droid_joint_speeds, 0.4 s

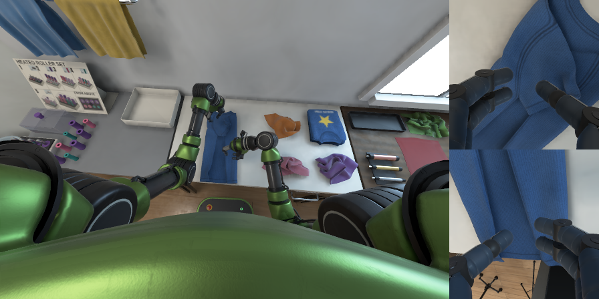R joints -14 -11 123 53 -86 121, 381 -15 886, 1 31 -95, -13 -94 -31, 23, tips 0 -20 146, 12 19 146, -12 19 147. L joints -12 21 92 21 -86 135, 607 87 886, 1 15 -99, 52 -85 -12, 24, tips 0 21 146, 12 -20 146, -12 -19 147. Torso joints 617. Base. Head 3 66. Camera 93 3 1600, 41 2 -91, 5 -100 0

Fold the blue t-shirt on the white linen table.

[0.10, 0.36, -0.28, -0.22, -0.11, 0.12, 0.82, 0.000, 0.000, 0.000, 0.000, 0.000, 0.000, 0.000, 0.000, 0.000, 0.18, -0.02, 0.02, 0.23, -0.10, -0.21, 0.82, 0.000, 0.000, 0.000, 0.000, 0.000, 0.000, 0.000, 0.000, 0.000, 0.000, 0.000, 0.000, 0.000, 0.00, 0.00]
